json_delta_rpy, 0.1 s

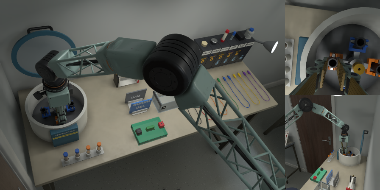R 737 603 967, 0 0 -100, 100 0 0, 26. Base. Camera 95 651 1997, 50 -36 -79, -39 -91 16

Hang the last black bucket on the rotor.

{"arm": {"grip": 0.21}}
